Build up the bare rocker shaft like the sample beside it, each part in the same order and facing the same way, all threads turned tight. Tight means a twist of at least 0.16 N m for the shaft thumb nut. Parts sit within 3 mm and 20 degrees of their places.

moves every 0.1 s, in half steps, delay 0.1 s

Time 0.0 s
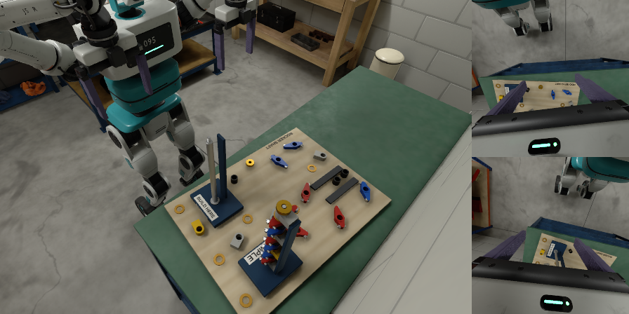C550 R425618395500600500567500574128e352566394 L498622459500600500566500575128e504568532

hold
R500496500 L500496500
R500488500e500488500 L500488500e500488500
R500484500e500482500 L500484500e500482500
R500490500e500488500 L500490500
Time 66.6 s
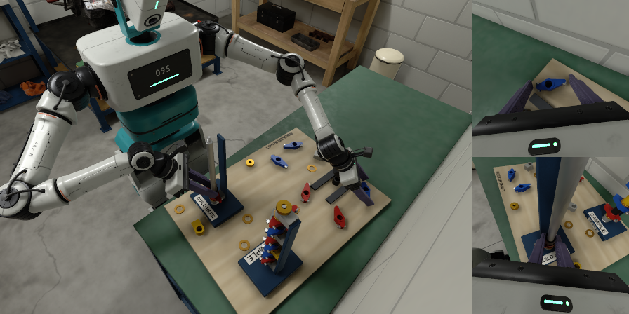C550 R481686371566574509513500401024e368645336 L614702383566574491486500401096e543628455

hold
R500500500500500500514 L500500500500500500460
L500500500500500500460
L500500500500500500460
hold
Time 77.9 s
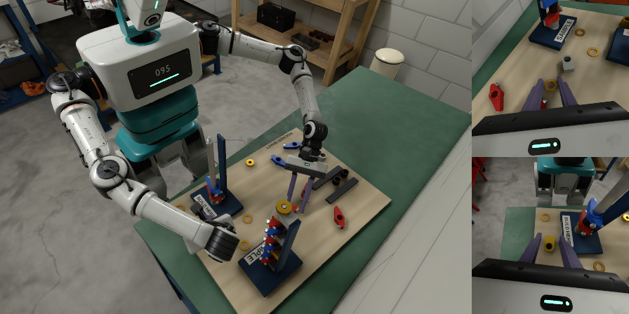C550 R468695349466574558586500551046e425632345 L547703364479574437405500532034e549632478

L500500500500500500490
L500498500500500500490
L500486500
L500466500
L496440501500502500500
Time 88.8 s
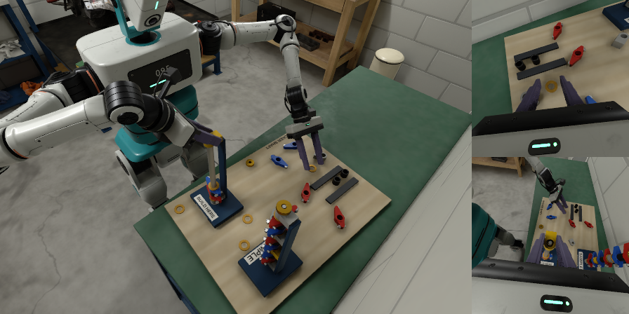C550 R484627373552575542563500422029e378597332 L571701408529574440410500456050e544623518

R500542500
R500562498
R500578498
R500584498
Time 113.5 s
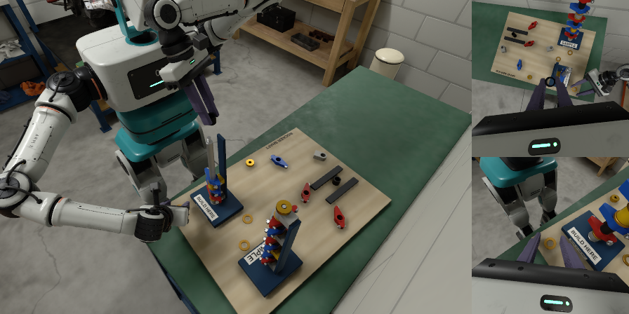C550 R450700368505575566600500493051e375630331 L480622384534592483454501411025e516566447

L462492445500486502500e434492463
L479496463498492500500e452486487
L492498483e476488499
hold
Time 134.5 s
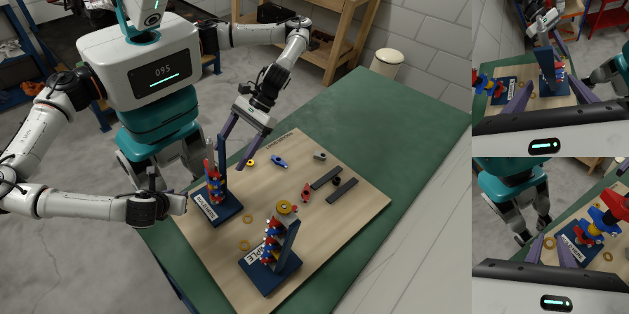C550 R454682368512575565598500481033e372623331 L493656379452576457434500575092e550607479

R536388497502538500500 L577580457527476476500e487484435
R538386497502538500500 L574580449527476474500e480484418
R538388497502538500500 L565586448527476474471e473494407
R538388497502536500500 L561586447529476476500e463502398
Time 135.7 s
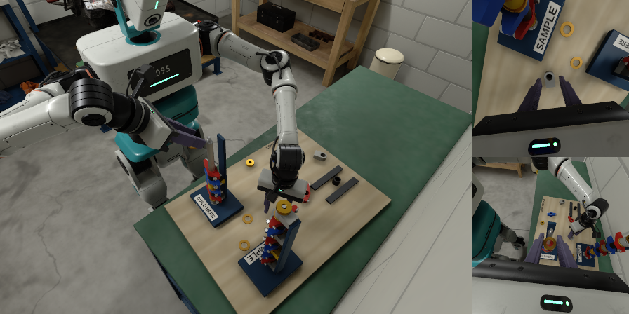C550 R474620366552574542562501421033e369597334 L530696357500600499406500534046e527613431

L500502498500500500500
hold
L498500500
hold
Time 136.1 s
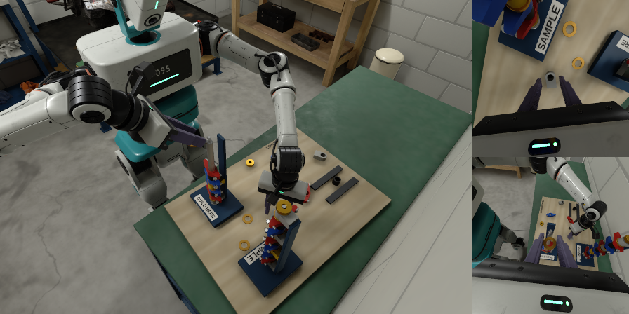C550 R474620366553574541561500421033e369596334 L531697357500600500406500533046e526613430

hold
hold
R516502512
R534504524498500500500
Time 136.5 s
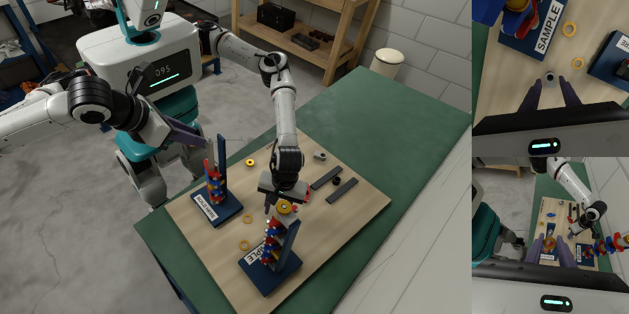C550 R475620366553574541561500421033e369596334 L530697357500600500406500533046e526613430

R541504531
R536504527
R521512517e514496500
R507522505e498502500
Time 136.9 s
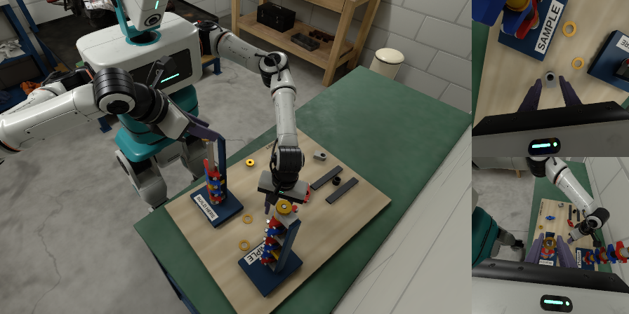C550 R483621372552575541562500421033e376594333 L531697357500600500406500533046e526613430

R500524500
R500520500
R500518498
R500518498
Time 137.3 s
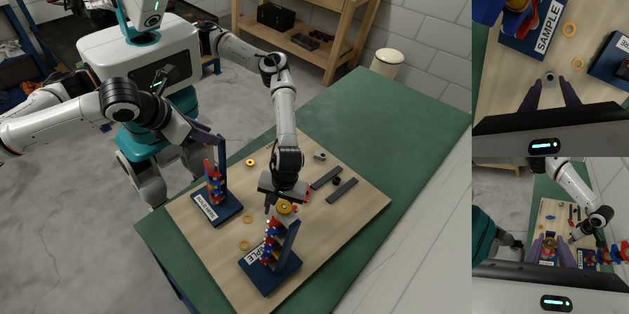C550 R483626373553575541561500421033e376595333 L530697357500600500406500534046e526613430

R500528500
R500542500
R500560500
R500576500 L500502500
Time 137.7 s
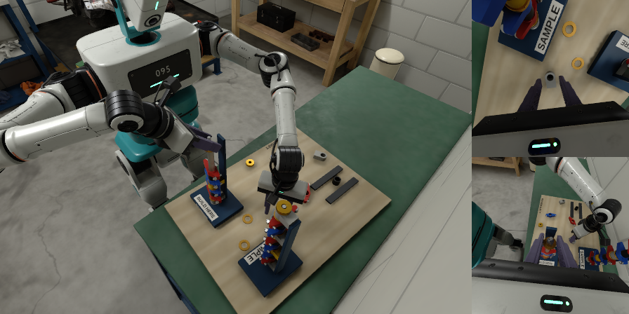C550 R483633373553575541561500421033e375598332 L530697357500600500406500534046e526613430

R500582498 L500514502
R500578498e491526495 L500528502500502500500
R500560498 L498534502
R500540498 L500530500
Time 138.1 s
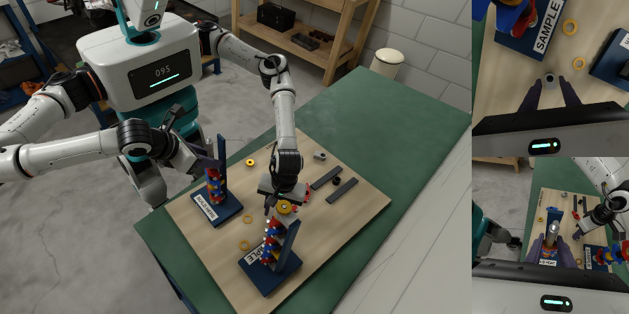C550 R483650373553575541561500421033e374605331 L530700357500600500406500534046e526615430

R500522498 L500520500
R500510500500500500514 L500510500500500500460
L500504500500500500460
L500502500500500500460
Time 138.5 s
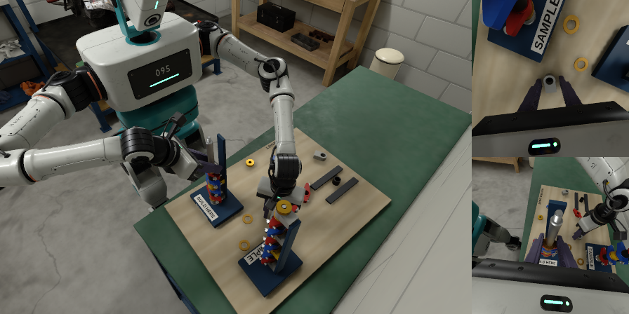C550 R483654373553574541561500421033e374607331 L530704357500600500406500534046e526617430

L500500500
R500500500 L500498500500500500468
hold
R498498498
R489494491 L500486500
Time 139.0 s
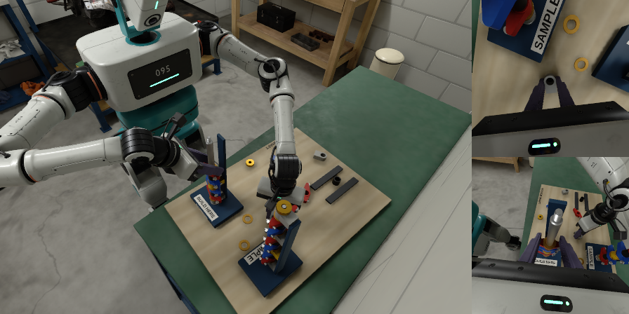C550 R483654372553575541561500421047e374607331 L530704357500600500406500534029e526618430

R477488483 L500470500
R461480467500502500500 L498446502
R446474449500504500500 L493426507500504500500
R440480422500512500500 L482408519502510500500
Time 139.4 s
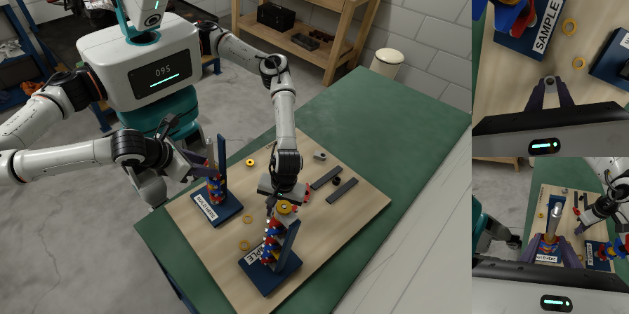C550 R478652368553575541561500421047e368607332 L530698357500600499406500534029e527614431

R444488403500520500500 L470400530502514500500
R450492400500522500500e438508521 L465396537500516500500
R455494411500520500500e454504519 L463396540500518502500
R469496436500514500500e469502512 L463396540502520502500e502436532
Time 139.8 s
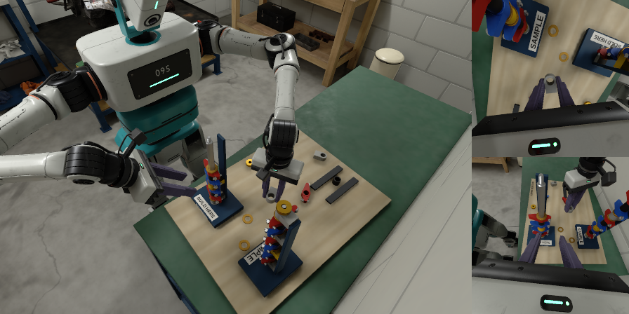C550 R466649349558574534550500414047e353610336 L525677363501600499410501543029e531601438

R482500460500508500500 L463396538502520502500
R491500481498504502500 L463394536502520500500
L460394532502520500500
L458394530502520500500
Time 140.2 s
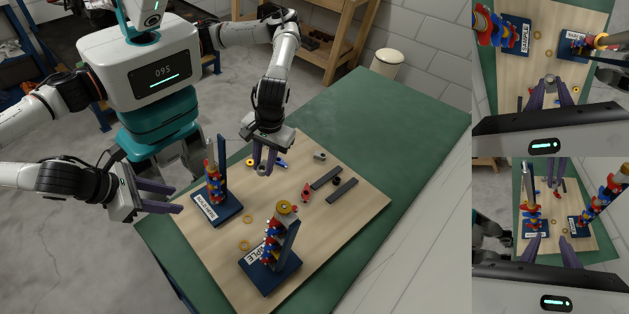C550 R461648339560574530544500410047e349610338 L517654371501600499417501556029e532587445

L455396527502522502500
L444404520502522502500
L431414514500522500500
L422438507500522500500e462462489
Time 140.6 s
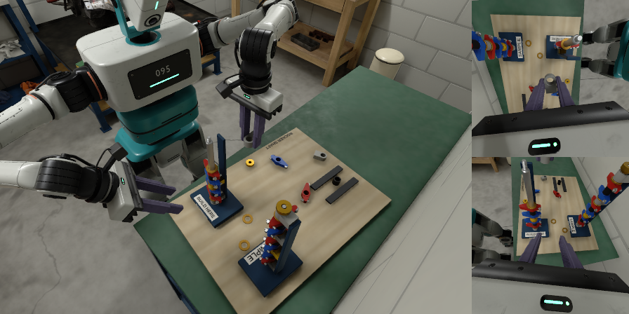C550 R461648339560575529544500410047e349610338 L506631377500600500427500569029e527578447

L421462501500518500500
L439480498500512500500
L463492497500508502500
L484498498
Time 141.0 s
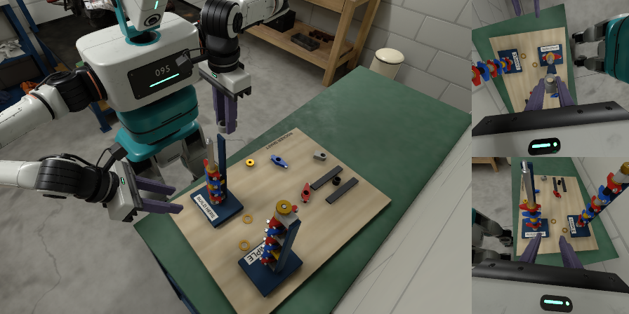C550 R461648339560575529544500410047e349610338 L490621377501600500437501578029e520571444

hold
hold
hold
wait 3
L488500490
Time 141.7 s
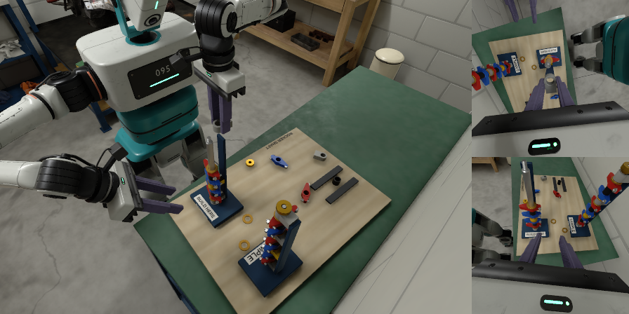C550 R461648339560575529544500410047e349610338 L488621377500600500439500579029e519571444

L477502479
L470502476500498498500
L473504478
L484514486
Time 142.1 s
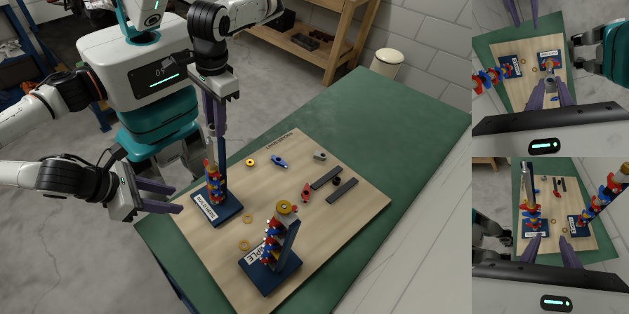C550 R461648339560575529544500410047e349610338 L484622374500600500438500579029e515571440

L495524495
L502524500
L502518500
L500516500
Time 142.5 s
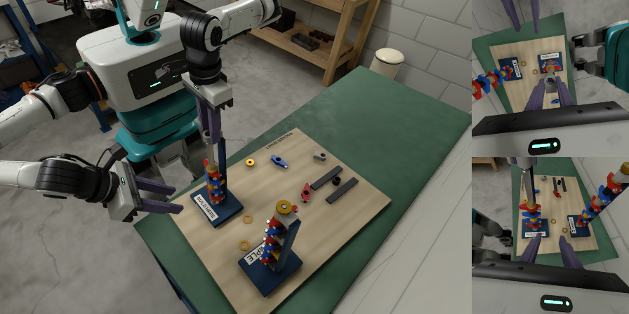C550 R461648339560575529544500410047e349610338 L482626372501600500438501578029e515573438

L498516500
L500516500
L500516500
L500524500
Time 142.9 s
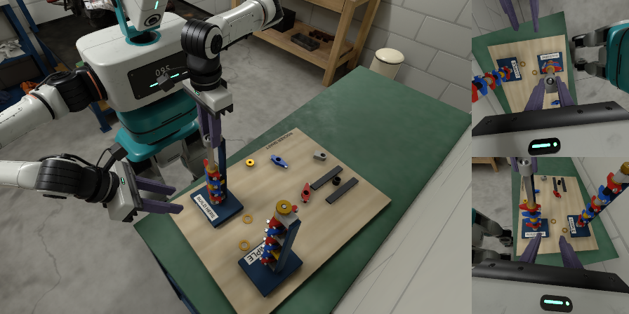C550 R461648339560575529544500410047e349610338 L482629372501600500438501578029e516574438

L500536500
L500554500
L502566500
L500572500e514524496
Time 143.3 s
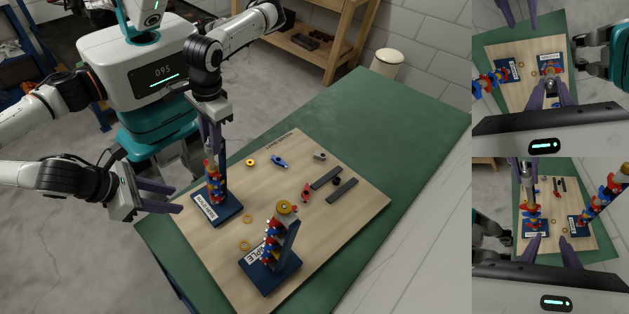C550 R461648339560575529544500410047e349610338 L482637372501600500438501578029e518577437

L500570500e511522494
L500556500e509520495
L500536500e508514497
L500518500e504508497
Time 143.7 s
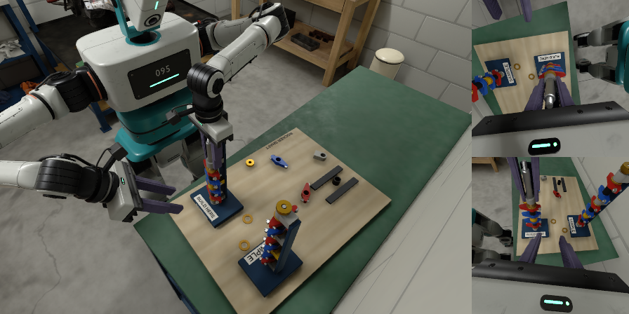C550 R461648339560575529544500410047e349610338 L482653372501600500438501578029e521583436

L500508500500500500513e500502498
hold
hold
hold
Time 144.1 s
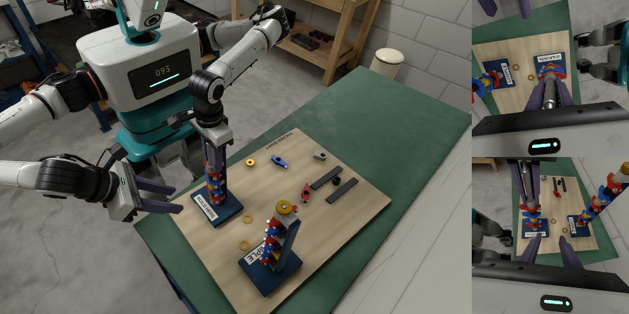C550 R461648339560575529544500410047e349610338 L482655372501600500438501578029e521583436

hold
hold
R506508501500496500504 L511494509
R512520502499492504500 L525490521
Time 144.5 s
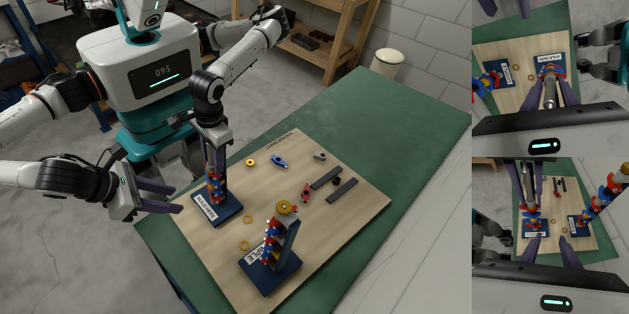C550 R461648339560575529544500410047e349610338 L482654372501600500438501578042e521583436

R525536505495482509500 L543484534
R537552507492472513500 L555482543502494500500
R549570507486462518500 L554494541502474500500
R556582508483456521500 L545512536500456502540
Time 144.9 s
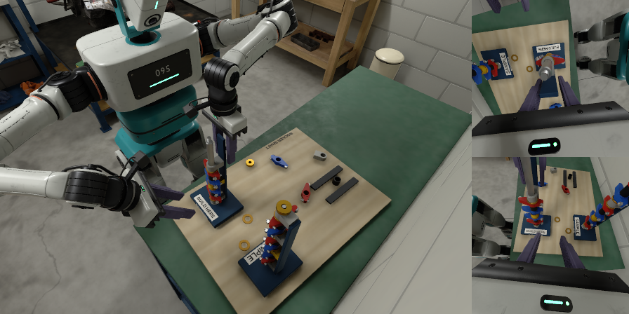C550 R467657340548580535559500419051e359610334 L492651380501600500434501576042e528582444

R554580513480454519500 L538524529500444500540
R549574517478452517500e621496497 L534528526500440500540
R539566521476450516500e610496507 L529530522500438500540e512494527
R535556521476450514500 L529530522500438500540
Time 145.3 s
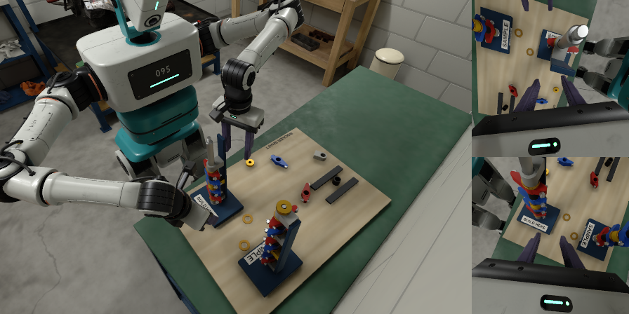C550 R479675343523591535584500445051e386610330 L500656386500600499409500542067e533582452

R538552515473452510500 L530530524500438500500
R545548504473452508500 L530530524500438500500
R554546484473452506500 L529528522500438500500
R564546465472452502500 L529530522500438500500
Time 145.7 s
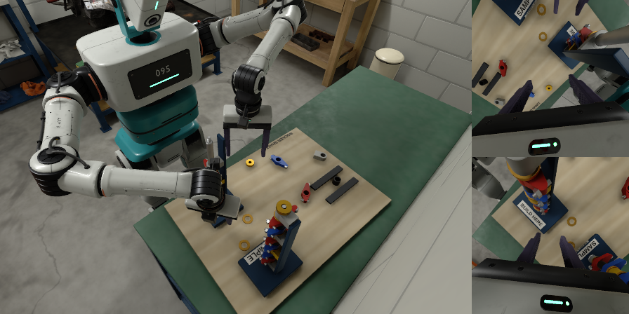C550 R488686346504597522598500480051e408611334 L507663391500600500400500496096e536582458

R568542452472454500500 L532530524500438500500
R566538450474458500500 L530530524500438500500e507498523
R551538462481470497500 L530530524500438500500e505496520
R531540475489482495500 L529530522500438500500
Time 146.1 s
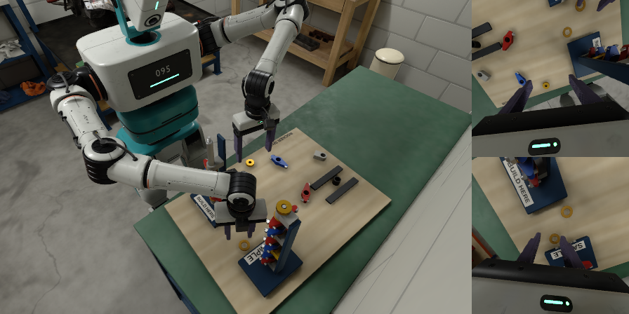C550 R502695336499600504599501514051e427615344 L513670396500600500413500451096e538582463

R514538486494492497500 L529528522500438500500
R505530495 L530530524500438500500
R502516498 L532530524500438500500
L529530522500440500500e513516520
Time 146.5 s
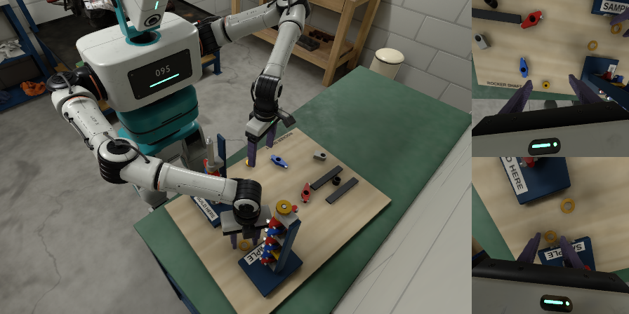C550 R505702334500600500598500519051e432620348 L520676401500600500445500416096e540583468

L529530522500440500500e515524522
L529530522500438500500e520532525
L530530524500438500500e518532526
L532530524500438500500e514526524
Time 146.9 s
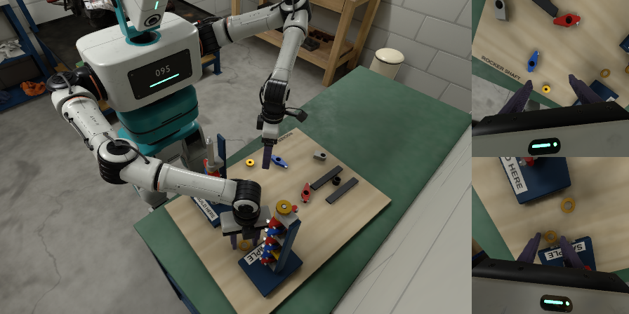C550 R505702334500600500598500519051e432620348 L526683406500600500489500401096e544588473

L531530522500438500500e516536528
L531528522500438500500
L530530524500438500500
L529530522500438498500e510530525
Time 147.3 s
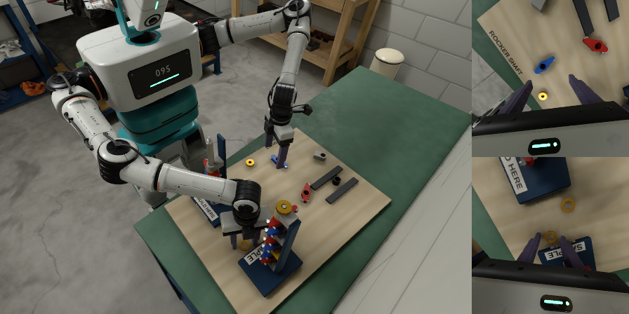C550 R505702334500600500598500519051e432620348 L533690411500600500535500406096e547595480

L527528522500442500500e510532525
L527526520500448500500
L520518513500462500500
L511512509500476500500
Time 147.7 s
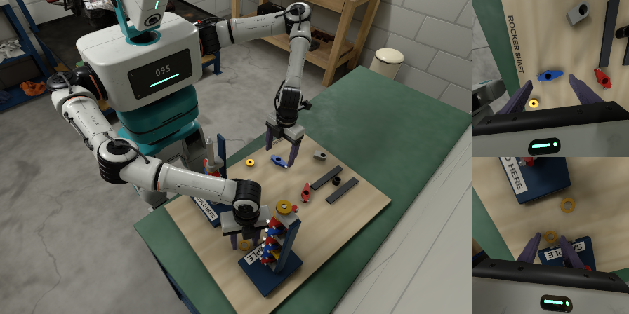C550 R505702334500600500598500519051e432620348 L539696416500600500570500428096e549600485

L505504503500488500500
hold
L500500500
L500500500
hold
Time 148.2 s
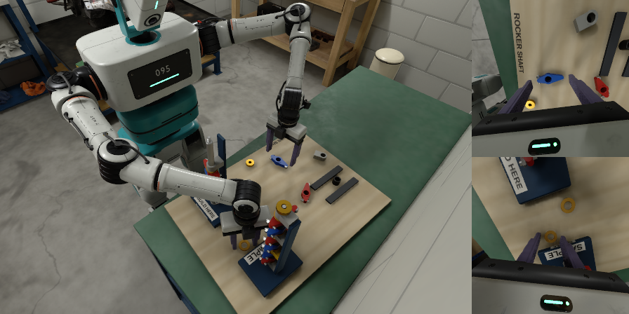C550 R505702334500600500598500519051e432620348 L540696417500600500575500434096e549601486

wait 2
R500510502
R501518504
R500518502
R500510500500500500460
R500504500500500500460
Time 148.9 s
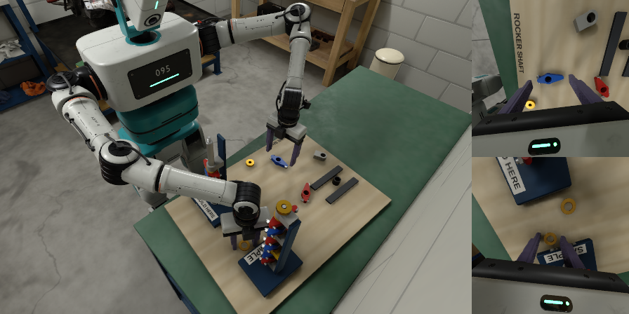C550 R505705334500600500598500519051e432622348 L540696417500600500575500434096e549601486

R500502500500500500460
hold
R502502500500500500461
hold
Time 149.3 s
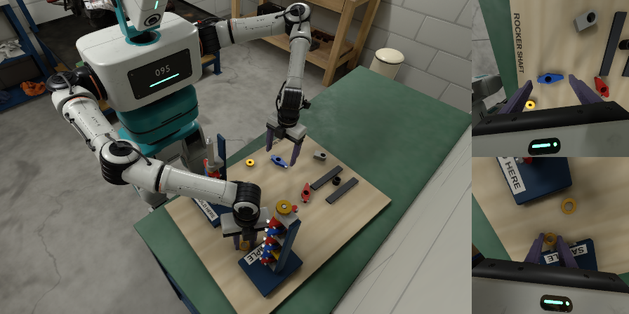C550 R505705334500600500598500519033e432622349 L540696417500600500575500434096e549601486

R500500500
R500488500
R500470500
R498442502500502500500
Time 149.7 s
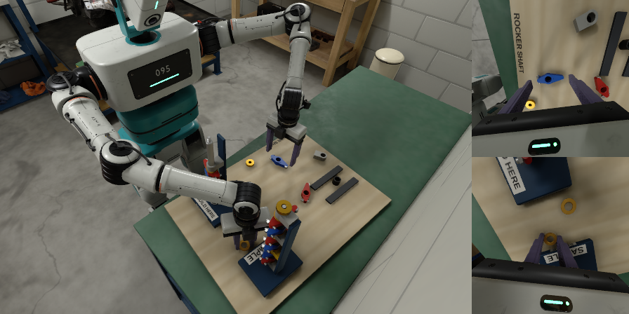C550 R505704334500600500598500519033e432621348 L540696417500600500575500434096e549601486

R493422507500506500500
R478404517500512500500
R464396529500520502500
R456392534502524502500e455428480
